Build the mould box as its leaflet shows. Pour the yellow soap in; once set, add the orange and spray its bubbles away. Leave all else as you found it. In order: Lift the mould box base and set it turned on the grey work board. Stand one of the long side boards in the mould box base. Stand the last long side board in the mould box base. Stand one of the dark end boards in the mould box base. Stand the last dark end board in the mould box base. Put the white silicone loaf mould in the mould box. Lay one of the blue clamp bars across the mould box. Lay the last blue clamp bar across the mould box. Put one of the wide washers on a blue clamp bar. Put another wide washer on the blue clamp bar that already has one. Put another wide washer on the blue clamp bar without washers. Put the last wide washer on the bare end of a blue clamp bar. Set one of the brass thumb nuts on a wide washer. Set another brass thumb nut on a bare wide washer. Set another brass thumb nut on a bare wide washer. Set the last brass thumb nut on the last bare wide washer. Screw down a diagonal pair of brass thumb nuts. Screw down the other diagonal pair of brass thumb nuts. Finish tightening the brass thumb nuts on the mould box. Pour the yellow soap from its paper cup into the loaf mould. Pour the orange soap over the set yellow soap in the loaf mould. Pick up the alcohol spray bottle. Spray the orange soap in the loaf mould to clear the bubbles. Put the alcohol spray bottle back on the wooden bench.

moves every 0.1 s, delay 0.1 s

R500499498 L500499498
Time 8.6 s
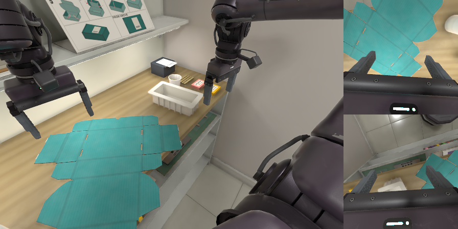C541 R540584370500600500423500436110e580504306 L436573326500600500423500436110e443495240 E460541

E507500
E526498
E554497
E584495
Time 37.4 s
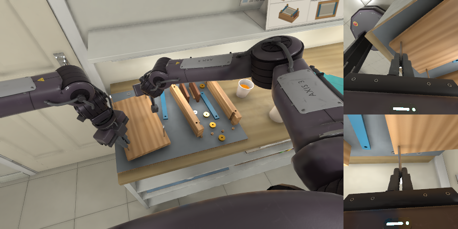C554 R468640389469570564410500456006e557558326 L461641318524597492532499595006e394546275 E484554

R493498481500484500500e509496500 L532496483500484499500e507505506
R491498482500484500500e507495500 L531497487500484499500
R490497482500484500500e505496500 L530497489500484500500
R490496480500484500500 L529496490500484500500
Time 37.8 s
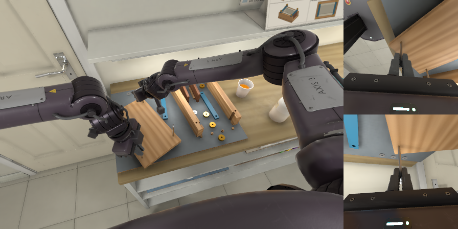C554 R464640381454571554424500435006e562556326 L475641311526597498507500600006e396549277 E484554

R490496480500485500500 L528496492500484500500
R489497480500485500500 L526497494500485500500
R489497480500484501500 L525497497501485499500
R489496480500484501500e497496501 L524497499501484499500
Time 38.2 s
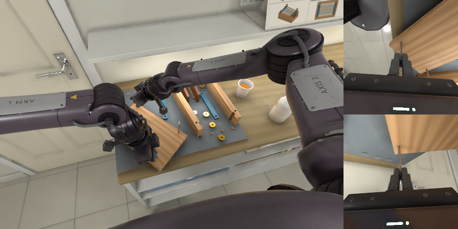C554 R459640374442571541442500418006e564555326 L487641308525597504483500599006e402553282 E484554

R489496479500484500500 L523496500501484499500e519506510
R489496479500485500500e495497501 L521496502500484500500e520501511
R490496478500485500500 L521497503500484500500
R491499477500484500500 L520498503500484500500
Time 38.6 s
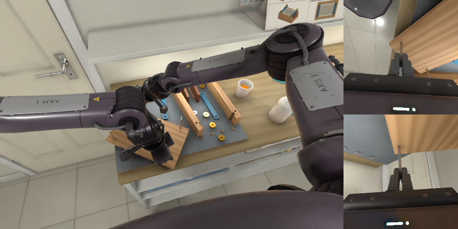C554 R454640365434571525464500407006e563552326 L498641309523597510459500591006e411555287 E484554

R491496478500484500500 L518496507501484500500
R492496478500485500500 L516497507501484500500
R492497476500485500500 L515497508501484500500
R492497476500484500500e489497501 L513496509500484500500
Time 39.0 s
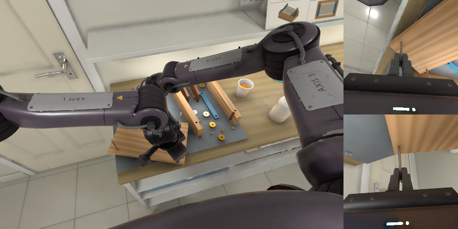C554 R450639356430571508489500401006e561552326 L506641312520597516437500578006e420557291 E484554

R494497476500484500500e489496501 L513496510500484499500
R495497476500485500500e490496501 L511497511501485500500
R496498476500485500500 L510498511501485500500
R497497479500487500500 L507497510501487500500
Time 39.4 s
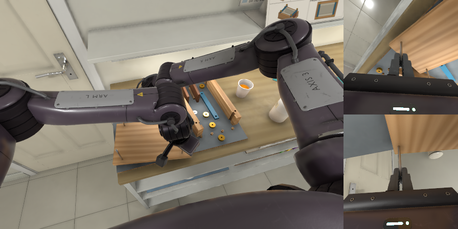C554 R447640346430571490514500401006e557550326 L512641318515597520420500560006e429558294 E484554

R498498484500490500500 L504498507501490500500
R499502490 L502501503500495500500
R500505496500499500500 L500504499
R500505498 L499504498
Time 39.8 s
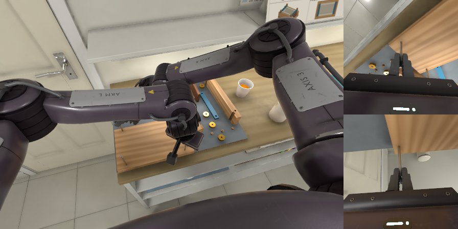C554 R446641341432571481526500404006e554550326 L514642321513597522413500549006e434560295 E484554

R500502499 L498503498
R501500498 L499500498
hold
R501497498
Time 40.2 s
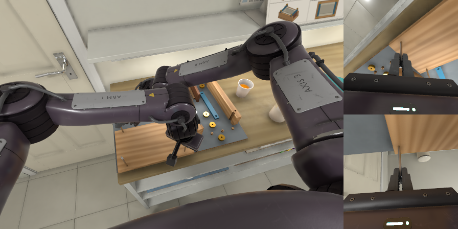C554 R446644341432571482526500403006e553552326 L514645321513597522413500550006e435561294 E484554

hold
R500499498500500500527 L499500498500500500526
hold
hold
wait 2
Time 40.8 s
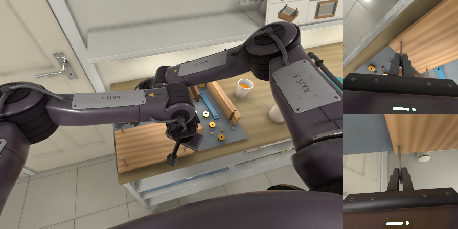C554 R445643341432571481526500404014e553552327 L514645321513597522413500550011e434561295 E484554

L500499499
R502499500 L500498499
R506494501 L498491497
R511488501 L497483495e496487501
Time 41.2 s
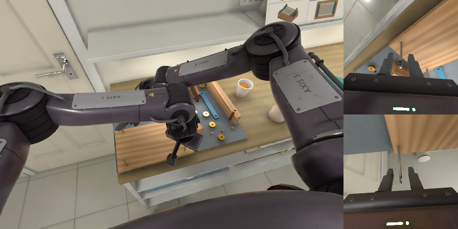C554 R446643341432571481526500404033e553552327 L514645322513597522413500550032e434561295 E484554

R515482502 L497476493e498477501
R518480503 L497473492e496474501
R515483503 L497478493e497478500
R510489501 L497485495e498485500
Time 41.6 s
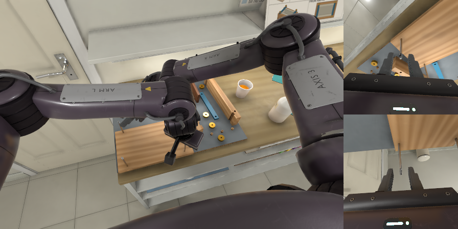C554 R452638343432571482526500403033e560548327 L513636319513597523413500550032e433554295 E484554

R504494501 L498491498
R501499500500500500500 L498497499
hold
hold
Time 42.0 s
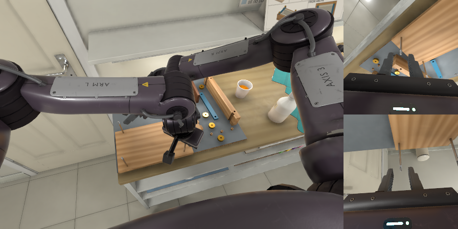C554 R455636344432571481526500404033e562546326 L512633319513597522413500550032e432550295 E484554

hold
hold
R499498498
L499499498
hold
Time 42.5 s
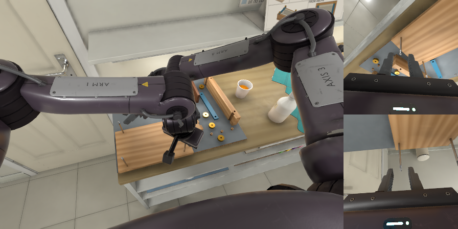C554 R455635344432571481526500403033e562546326 L512633318513597522413500550032e432550295 E484554

hold
hold
L491498494501501500500e491492498
L480496490e481483495
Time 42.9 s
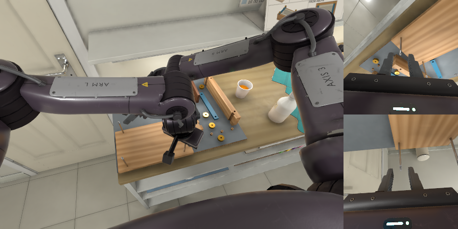C554 R455635344432571481526500403033e562546326 L511633318513597522413500550032e432550295 E484554

L468495486502502500500e471487492
R500499498500501499510 L459494484502502501500e462493488
R506497499498504497500 L453494485502503501500e456495483
R515496500496508494500 L450495487501503501500e454496478
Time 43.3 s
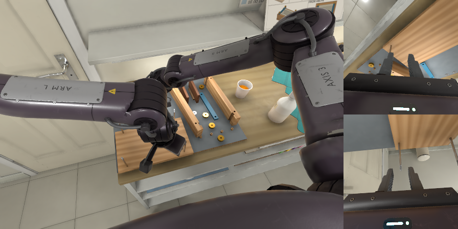C554 R455635344432571482525499403033e562546326 L496631313513596525415498552032e420544292 E484554

R526492502494512490500 L450496490501503502500e452494473
R536490502492516486500 L450498491501503502500
R543489502492519485500 L449499493501503503500
R547490501492521485500e521482491 L448500496500503503500
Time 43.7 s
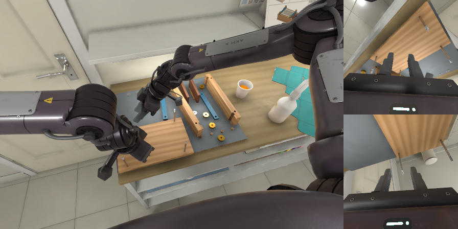C554 R469632345442580488503487401043e570540324 L474630309512596526418495556032e399542280 E484554

R549493502492522484500 L448501497499502503500
R550496503493523484500 L448502497499502503500
R550499505493524485500 L448504498499503503500e474502460
R550503508494524485500e514501494 L448504499499503504500e478501462
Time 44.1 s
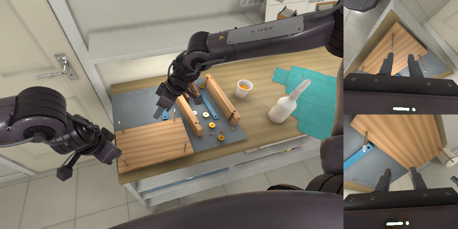C554 R490629347459591495465479408043e580534320 L451631308509596525420492560032e383543262 E484554

R547507511495524485500 L449504500499502504500e482502463
R544511513495524486500 L449504500499502504500e486503466
R539514517496524486500 L448503501499502504500
R533516520497524486500 L447503501498502504500
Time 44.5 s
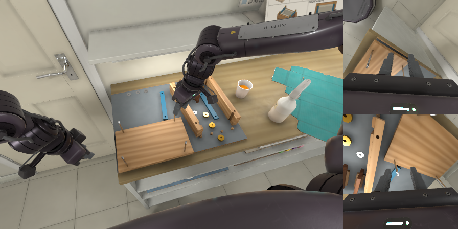C554 R510633352478598499431484430043e585534318 L428632308505597523423489563032e374544245 E484554

R524514520498522487500 L448502501497503505500
R516510518499519489500 L449499501497503505500
R509505514500513492500e480509509 L453497502498502504500
R505502508500508494500e485510507 L459496502498502504500
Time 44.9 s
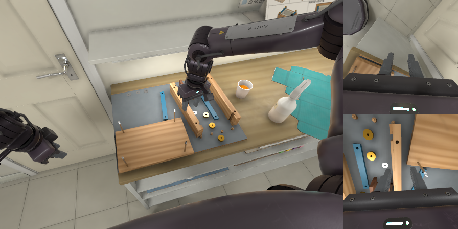C554 R520639361496600500411497455043e579536321 L405633309500598519426487566032e371546234 E484554

R502500503500505497500 L470496501498501504500
L482496500499501503500
L492497500
hold
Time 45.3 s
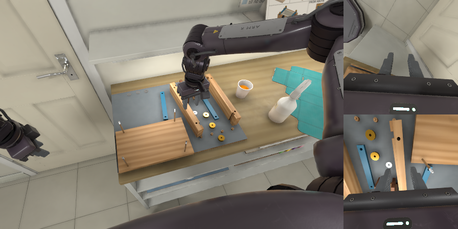C554 R521639363500600500408500461043e576538323 L393632310496598517429485568032e371546231 E484554

hold
hold
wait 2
R502500499
R503500500 L502499500
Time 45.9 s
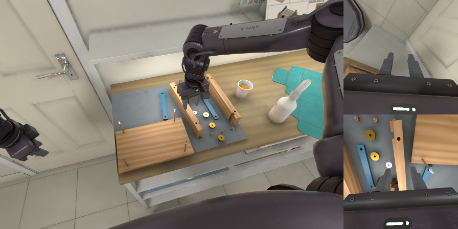C554 R520639363500600500408500461043e576538323 L393632310495598517428485568032e371546231 E484554

hold
hold
hold
R501509499
